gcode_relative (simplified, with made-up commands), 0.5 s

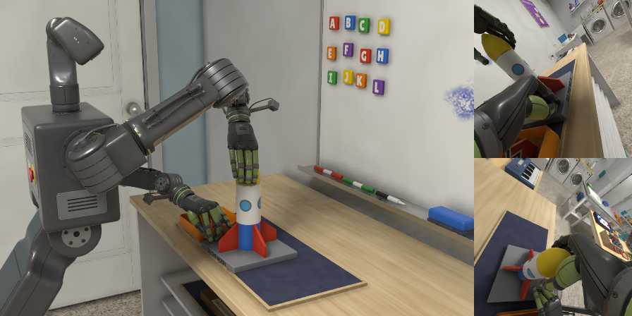R 461 -64 229, -1 0 -100, -28 -96 0, 74, tips 15 2 125, 21 91 125, 4 91 125, -13 92 122, -28 91 108. L 378 3 40, 19 -47 -86, -29 81 -51, 0, tips 14 -47 122, 22 -52 126, 3 -50 125, -12 -47 122, -28 -90 109. Base. Camera -184 -1321 643, 42 87 -25, 90 -44 -1

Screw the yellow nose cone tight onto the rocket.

T1 G91 G1 X-2.9 Y0.3 Z0.0 A0.2 B-0.5 C61.3 S73.9
T2 G91 G1 X0.0 Y0.0 Z0.0 A0.0 B0.0 C0.0 S0.6
